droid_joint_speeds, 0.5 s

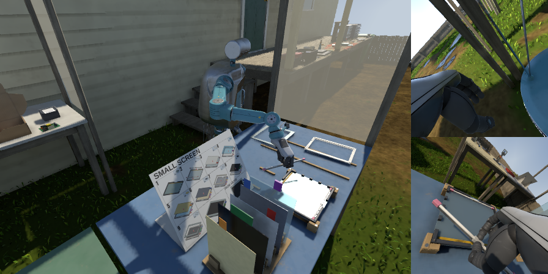R joints 64 82 -54 78 58 -65 55, 491 -663 946, 2 3 -100, 59 -81 -1, 0, tips 19 35 106, 20 54 107, 7 45 63. L joints -29 35 -41 81 -90 -26 121, 90 255 504, 0 0 -100, -98 21 0, 40, tips 15 -19 125, 21 -75 125, 4 -75 126. Torso joints 269. Base. Camera 433 -1486 1552, -32 81 -50, 94 34 -4

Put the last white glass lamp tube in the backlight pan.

[-0.06, -0.13, 0.07, -0.64, 0.69, 0.44, -1.38, 1.00, 0.000, 0.000, 0.000, 0.000, 0.000, 0.000, 0.000, 0.000, 0.000, 0.00, 0.00, 0.00, 0.00, 0.00, 0.00, 0.00, 0.58, 0.000, 0.000, 0.000, 0.000, 0.000, 0.000, 0.000, 0.000, 0.000, 0.000, 0.000, 0.000, 0.000]
